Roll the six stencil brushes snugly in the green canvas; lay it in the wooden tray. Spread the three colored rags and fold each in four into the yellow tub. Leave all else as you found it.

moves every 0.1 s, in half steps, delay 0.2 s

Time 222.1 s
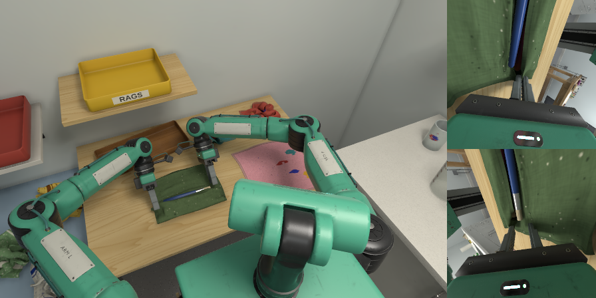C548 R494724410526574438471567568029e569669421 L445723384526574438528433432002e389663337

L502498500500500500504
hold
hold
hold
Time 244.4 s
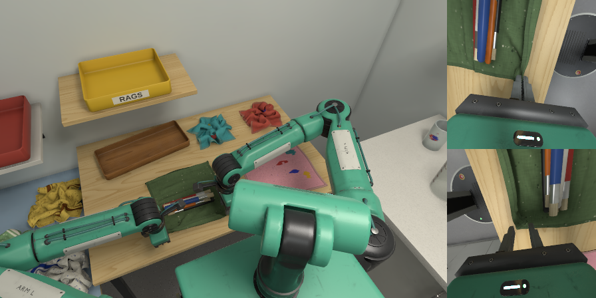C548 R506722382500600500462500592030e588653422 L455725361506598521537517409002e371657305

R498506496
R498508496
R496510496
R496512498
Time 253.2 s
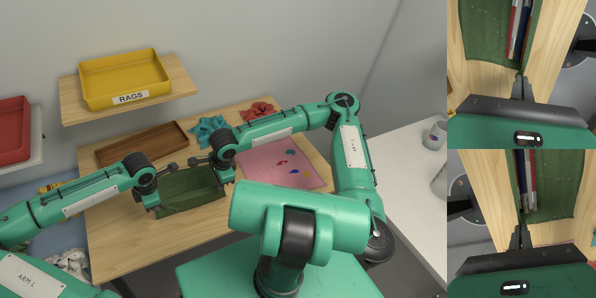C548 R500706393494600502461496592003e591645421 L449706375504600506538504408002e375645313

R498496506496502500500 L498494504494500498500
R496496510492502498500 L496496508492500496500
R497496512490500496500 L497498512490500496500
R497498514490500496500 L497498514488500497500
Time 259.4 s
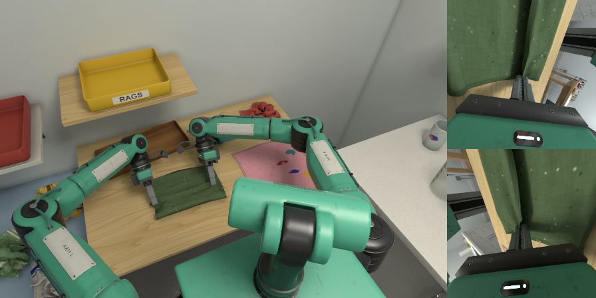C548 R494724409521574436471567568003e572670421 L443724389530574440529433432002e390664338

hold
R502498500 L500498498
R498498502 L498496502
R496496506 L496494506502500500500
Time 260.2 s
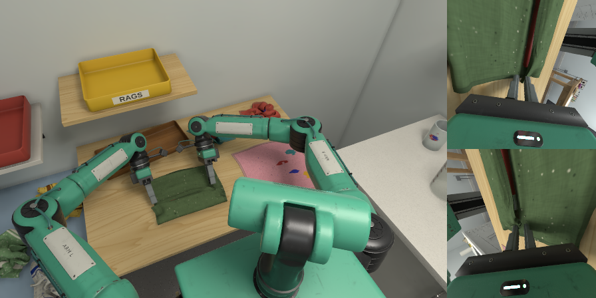C548 R493724411521574436472567569012e571669421 L442723391530575441529434431012e390663339

R496494510e490492500 L496496510506500504500e506490508
R498494506504500502500 L498496506
R500498502 L500496504
L500498500502500500500
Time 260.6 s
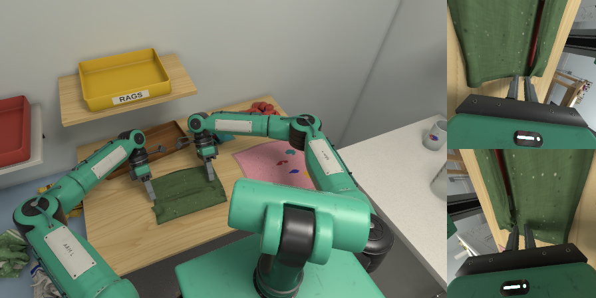C548 R492723414519578440471563572012e570667421 L441722394529578444530437428012e391662339

hold
hold
hold
hold
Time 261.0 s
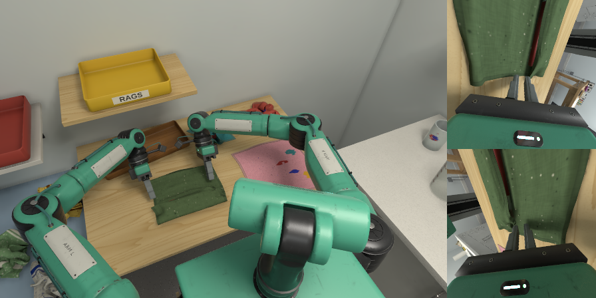C548 R491723415519578441470562573012e570667421 L440722395529579445530438427012e391661339

R500496504506500502518 L502498504506500504517
R498492510514498505500 L500496508514500507500
R497490516522498509500 L499492514521502511500
R497492520527500511500 L499492518527502513500
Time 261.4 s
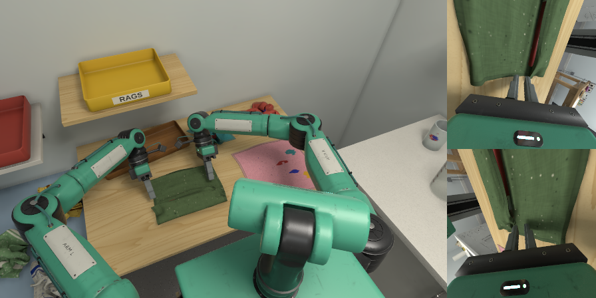C548 R491723415518579442470561574023e570666421 L440722395528580447531440426013e391661339

R497494522529500511500 L499494522529500513500
R497494522531498511500 L497496524529500513500
R495496524531498511500 L497498524529500515500e496480494
R495498524531500511500 L497498524529502515500e498478496
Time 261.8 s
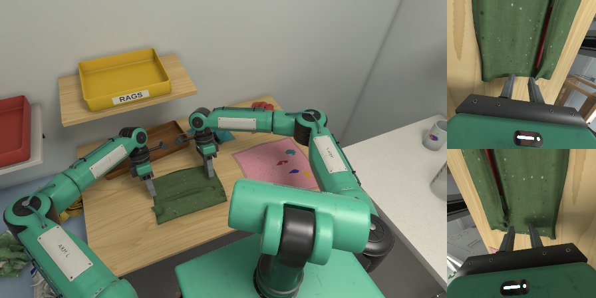C548 R490722420513590458466544583030e574662422 L440721399520590462535457417029e389657337

R497500524531500511500e512482501 L495500526527502515500
R499502524528500509500e512482501 L495502528527500515500
R497502524528498509500e510484500 L495504528527500515500e500496500
R497506520526500509500e512488499 L497506524525500513500
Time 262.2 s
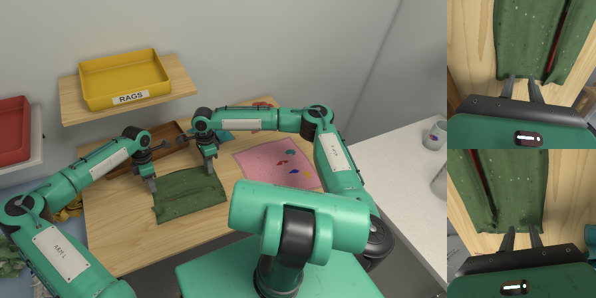C548 R489722425506598480463521590030e578658422 L439721405510598481537479410029e388653335

R499504516520500507500e510494500 L497506518518500509500
R499498512514500505500e506496500 L499498514512500507500
L500500506506500504500
R502500500502500500500
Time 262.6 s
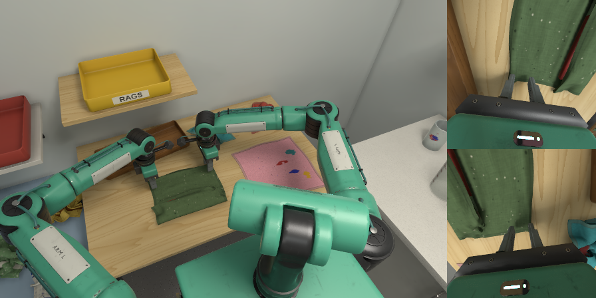C548 R489723430500600498462501592030e580654422 L438723411501600499538499408029e387652334

hold
hold
hold
hold
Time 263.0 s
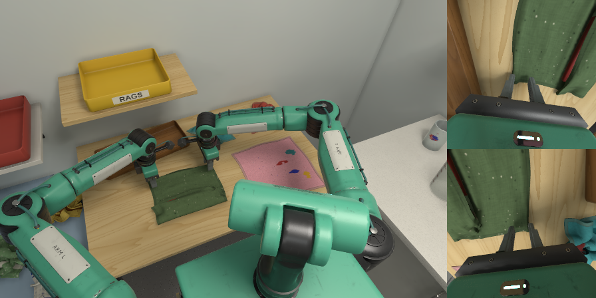C548 R489723431499600502462498592030e581654422 L438723412499600502538502408029e387652335

L502500496
R500500496
hold
R500498498 L500498498
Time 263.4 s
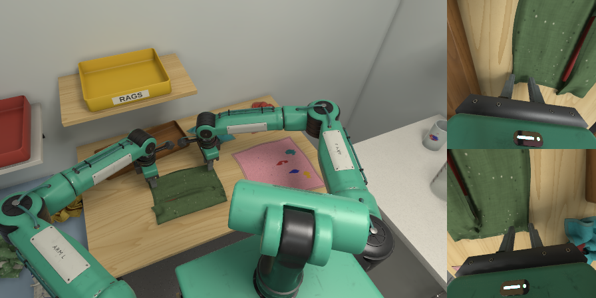C548 R489723431499600501462498592030e581654422 L438723412499600501538502408029e387652334

hold
hold
L503494488494500496500
L503490476486500495500
L502488464476500491500
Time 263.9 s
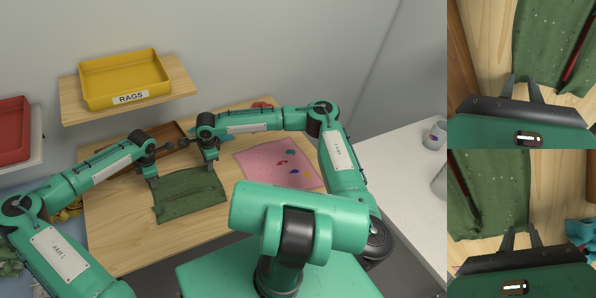C548 R488724431499600501462498592030e581654422 L438723412499600501538502408029e387652334

L504488460471500487500
L506490460469500486500
L504494462467500488500e509506512
L504498466467500488500
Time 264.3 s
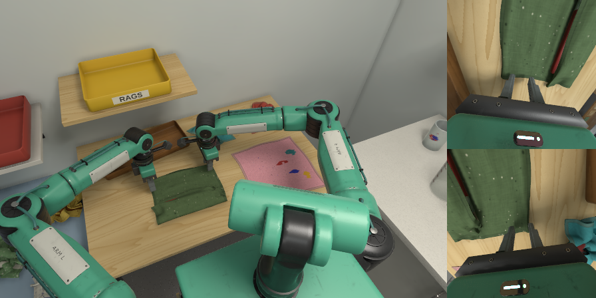C548 R488724431499600501462498592030e581654422 L438721405506599486538485409029e387653334

L505500472469500488500
L503504474467500488500
L503504474467500488500
L507504472471500487500
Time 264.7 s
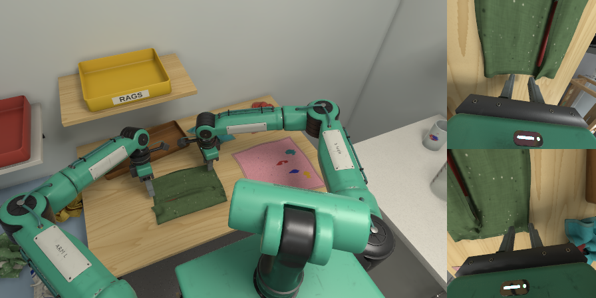C548 R488724431499600501462498592030e581654422 L439721398515592463535460415029e388655336

L509502470473500489500
L507504474480500491500
L505502482486500495500
L504500490
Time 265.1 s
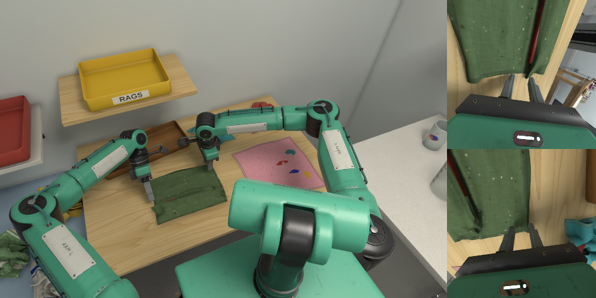C548 R488724431499600501462498592030e581654422 L440722393523579443530439427029e391660339

L504500496498500500500e506498508
hold
hold
L502498494
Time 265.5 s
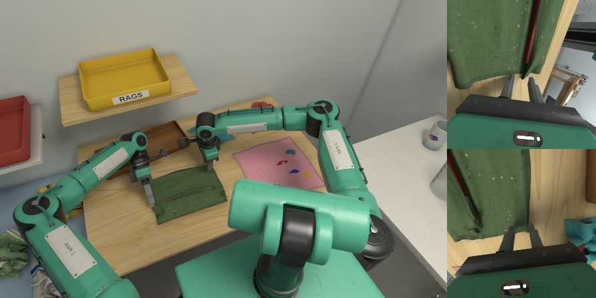C548 R488724431499600501462498592030e581654422 L440723390525575438529433431029e391662340

L505498490
L507498486
L509498484
L509498482
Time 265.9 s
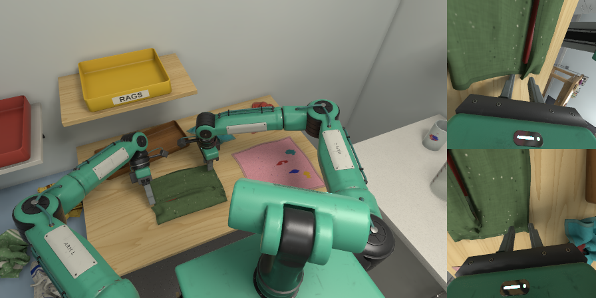C548 R488724431499600501462498592030e581654422 L441723389525575438529433431029e391661339

L509498482
L509498482
L509498484
L507498488
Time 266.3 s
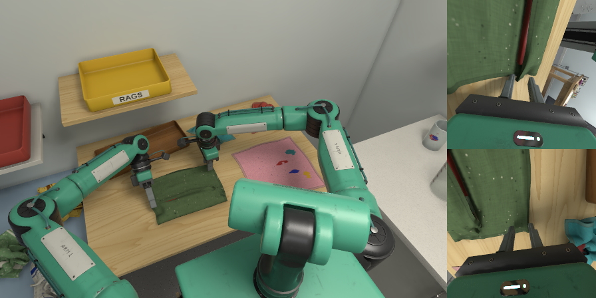C548 R488724431499600501462498592030e581654422 L442723386525575439529434431029e389661337

L504498492
L502498494
hold
hold
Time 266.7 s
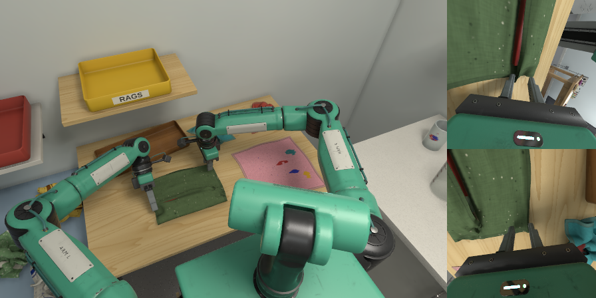C548 R488724431499600501462498592030e581654422 L444723384525575439529434431029e388662336

hold
L502498498498500498494
hold
L502498500500500500494
hold
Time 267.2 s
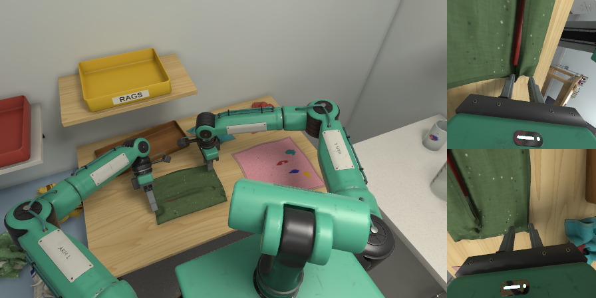C548 R488724431499600501462498592030e581654422 L444723383526574438528433431025e388662336

L500498498500500500494
hold
L502498498500500500496
L502498498
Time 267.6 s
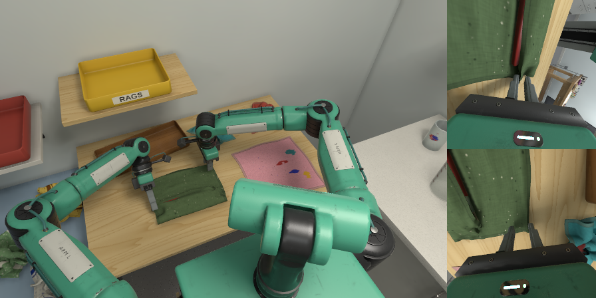C548 R488724431499600501462498592030e581654422 L444723384526574438528433432013e388662336

L502498498502500502497
hold
L500498498500500500497
hold
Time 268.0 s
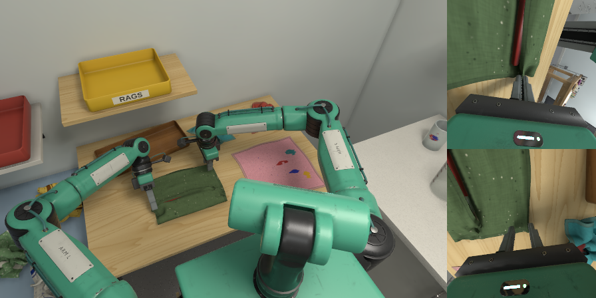C548 R488724431499600501462498592030e581654422 L444723383526574438528433431002e388662336

hold
L502498498500500500504
hold
L502500498
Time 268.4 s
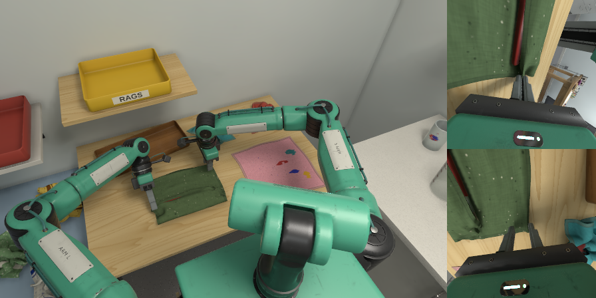C548 R488724431499600501462498592030e581654422 L444723383526574438528433431002e388662336

hold
hold
L502498500
hold
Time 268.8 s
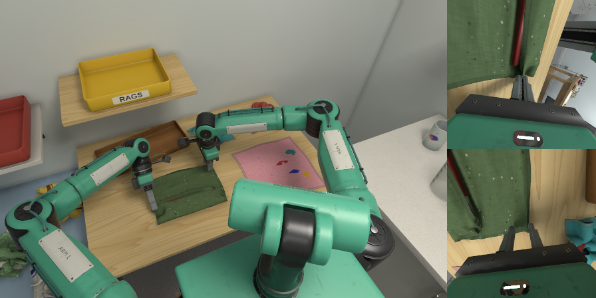C548 R488724431499600501462498592030e581654422 L444723383526574438528433431002e388662336

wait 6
R502488492500500502510 L502496498504498500500
R501476482500500504500 L502490496510498502500
R501466472500500506500 L502484494516498503500e487480485
R498464464500500506500 L502482494518498503500
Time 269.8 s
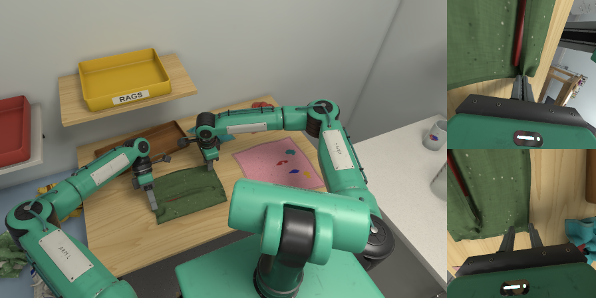C548 R488723430499600501462498592035e581654422 L444723384526575439529434431002e388662336

R494468460498500506500 L502484494520496505500
R490472456498500506500 L504484494520496505500
R486476455496500506500 L504484492520496503500
R484480451496500504500 L505484490520496501500
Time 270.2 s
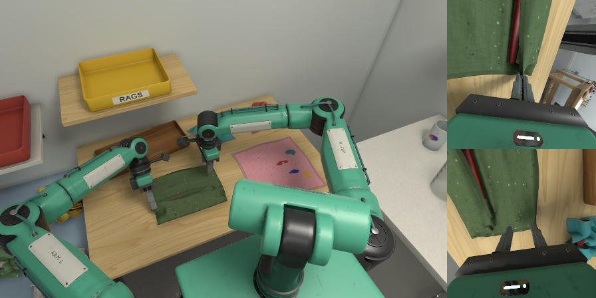C548 R488716423495600501462497592040e583651422 L444720383525583450532444424002e384658331

R481484449496498504500 L505486488522498501500
R481488449496498506500 L505486488522498501500
R483492449494500506500 L507488486520496499500
R484494451494500504500 L507488486520496499500
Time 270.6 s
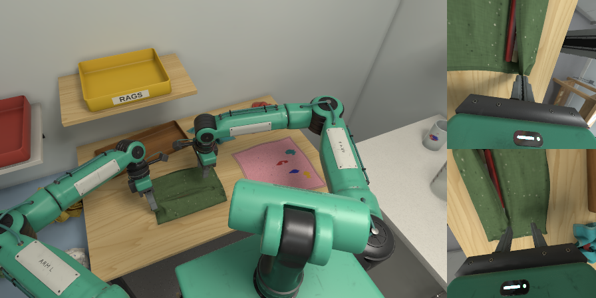C548 R484712414491600499462497592040e581650422 L445717381525590464535457416002e380655324

R482496451496500504500 L507488484520498501500e484486467
R480496451496500506500e480498499 L507490484520498501500e484488467
R481496449496500506500 L509490482522498501500
R482498451496500504500 L509492482522498501500
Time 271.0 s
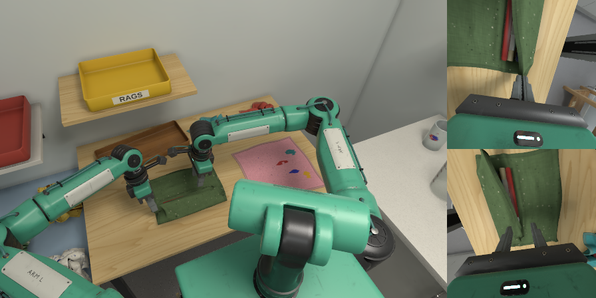C548 R480711403487599496462499592040e578651422 L446714378525594479537471412002e376653316

R481502449496500504500 L511494479520498501500
R480502451498500504500 L511496477520498501500
R482504455498500504500 L513496475520500501500
R484504459498500504500 L513498475518500499500
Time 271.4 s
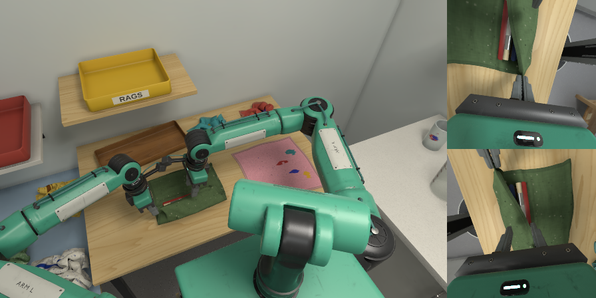C548 R475711392484598493462500592040e573651421 L447713374525597495538485409002e372653308

R488504469 L511498479514500499500
R493504478500500502500 L507498486510500500500
R497502488
L504498498
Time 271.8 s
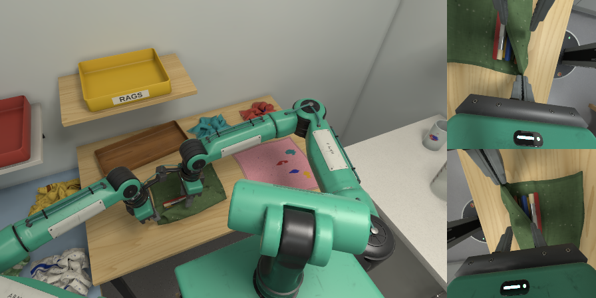C548 R471712384482598492462500592040e568652421 L449713369525597508539498408002e370653300

hold
hold
hold
R502498498
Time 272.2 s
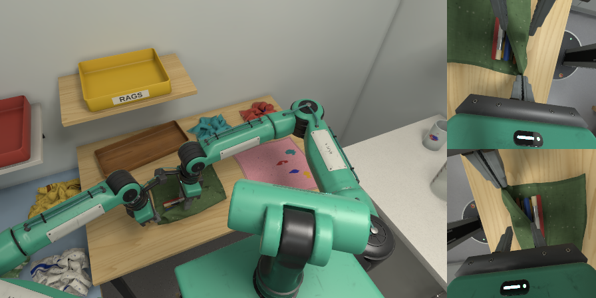C548 R471712383481598492462500592040e567652421 L450713369525596510538499408002e370654299

R498500498
R490502496498500502500 L500496500502500500500
R484504495498500506500 L500494500504500496500
R480508495498500508500 L500494500504500494500
R482512495496500506500 L500494500504500494500
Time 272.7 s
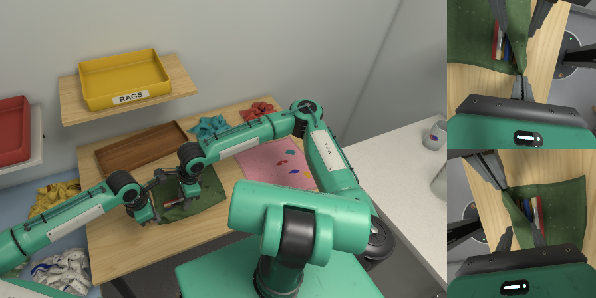C548 R469713382481598492462500592040e566653421 L450713369525596510538500408002e369654299

R488518497496500504500 L500492502504500492500
R496522498498500504500e500512500 L500492502504500492500
R500524498500500504500 L500492502504500494500e497498488
R500520498 L502494502504500496500e498496492
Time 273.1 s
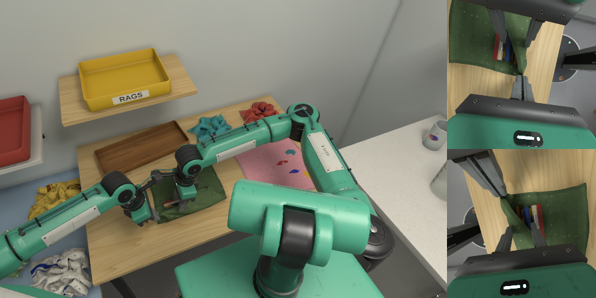C548 R465716382476597490462501592040e565657421 L449712369530595513538500408002e369655295

R502516500 L502494500502500498500
R502512500
L502498500
hold
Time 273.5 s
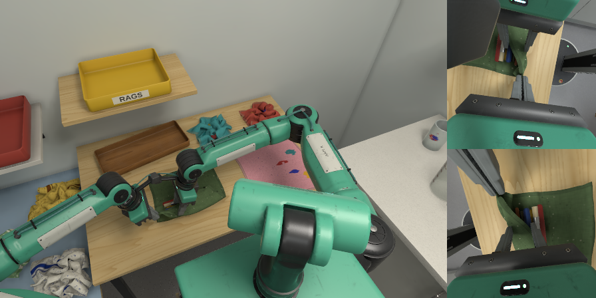C548 R465720381475596490462500592040e565658421 L449711369534593514538501408002e368654293

hold
R504498498
R502500498 L504498498502500498500
R498500496496500500500 L502498498502500496500
R494500492494500500500 L502498498502500494500
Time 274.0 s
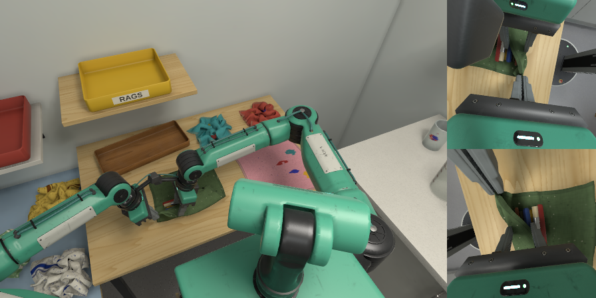C548 R465721382475596490462500592040e565658421 L449711370534593514538500408002e368654293

R492498492496500500500 L502498498502500494500
R494498492496500500500 L504498498504500494500
R494500492494500500500 L504496498504500494500
R496500494 L502496498502500494500
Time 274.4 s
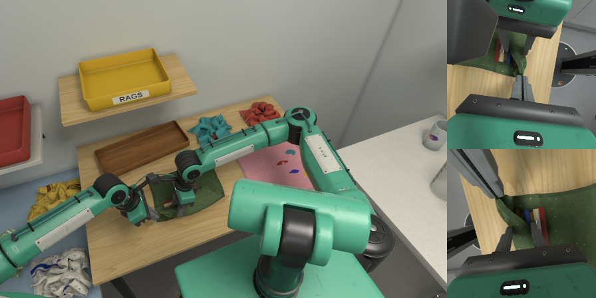C548 R463721381475596487462503592040e564660420 L449711369537591515538500408002e368656291

L502498498
hold
hold
hold
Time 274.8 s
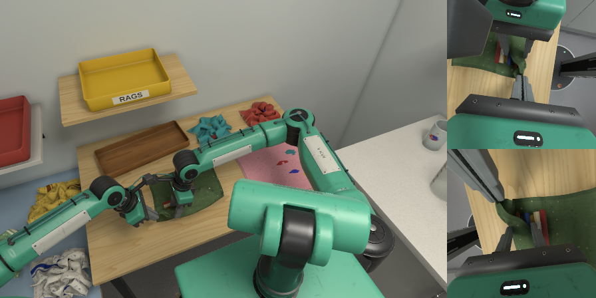C548 R462722380475596484462505592040e563661420 L449710369541590517538500408002e367656288

hold
hold
L504498500
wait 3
R504498498500500502494
